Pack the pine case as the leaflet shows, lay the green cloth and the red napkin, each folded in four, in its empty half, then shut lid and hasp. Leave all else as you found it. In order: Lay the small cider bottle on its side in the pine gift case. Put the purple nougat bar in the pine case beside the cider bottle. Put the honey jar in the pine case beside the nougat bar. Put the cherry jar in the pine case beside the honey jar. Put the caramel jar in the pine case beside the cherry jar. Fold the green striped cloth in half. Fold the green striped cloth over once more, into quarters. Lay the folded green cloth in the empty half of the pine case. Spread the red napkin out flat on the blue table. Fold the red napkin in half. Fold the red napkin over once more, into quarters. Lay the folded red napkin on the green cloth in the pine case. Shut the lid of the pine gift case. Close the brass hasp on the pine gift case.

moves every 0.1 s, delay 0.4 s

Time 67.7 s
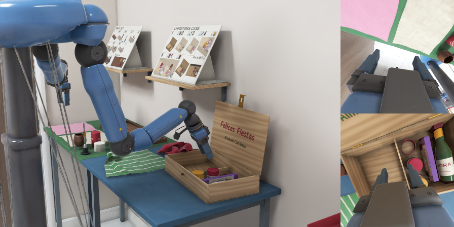C512 R538632671540591511526500404063e452604622 L337609849500600500562500421094e351559771

R488501550502508498500
R489504550500509498500
R489509548499510499500
R490512544498511500500
R493510532498509500500
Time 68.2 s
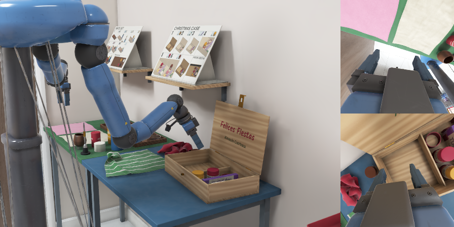C512 R531629699548587508511503401067e454600635 L337609849500600500562500421094e351559771

R496507520499505501500
R498504508500502501500
R499501501
R500500499500500500500
hold
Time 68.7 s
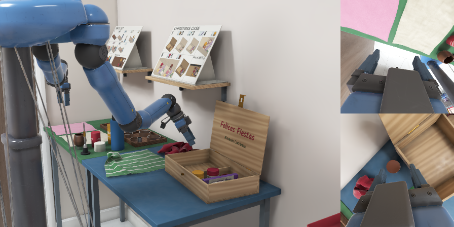C512 R526634723551586497492501400067e457589655 L337610850500600500562500421094e351559771

hold
hold
hold
hold
R505506501
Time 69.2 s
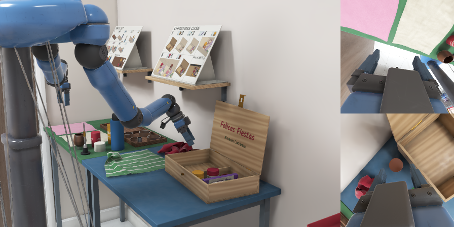C512 R525635725550586495490500400067e458587658 L337609849500600500562500421094e351559771

R509514503
R509520503
R506523503
R502522501
R500517500
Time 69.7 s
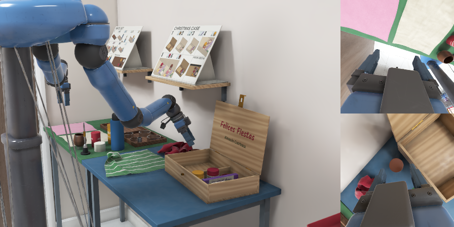C512 R526636726550587495490500400067e459586658 L337609849500600500562500421094e351559771

R500509500
R500502500
hold
R499500499500500500460
R499500499500500500460
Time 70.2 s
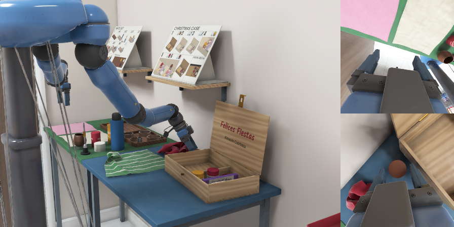C512 R529648727550587495490500401067e461583661 L338610850500600500562500421094e351559771

R500500500500500500460
R500499500500500500460
R500499500500500500490
R500499500500500500490
R500498500500500500490
